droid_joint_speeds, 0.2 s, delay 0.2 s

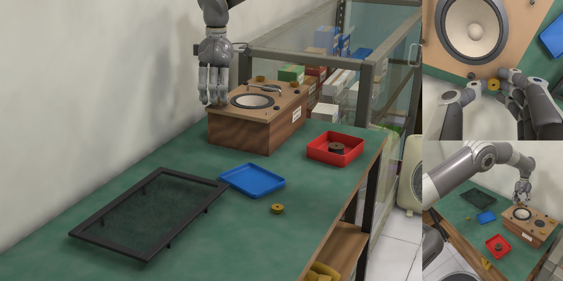R joints 31 62 22 59 -41 74 -126, 732 -243 148, 0 3 -100, -9 100 3, 24, tips 0 -23 175, 30 18 177, 0 25 178, -30 18 177. Torso joints 843. Base. Camera 378 1218 683, 22 -88 -41, -97 -24 -1

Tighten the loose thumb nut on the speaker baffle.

[-0.24, -0.13, -0.49, 0.16, 0.56, -0.24, 1.78, 0.94, 0.000, 0.000, 0.000, 0.000, 0.000, 0.000, 0.000, 0.000, 0.000, 0.000, 0.000, 0.000, -0.004, 0.000, 0.000, 0.00]
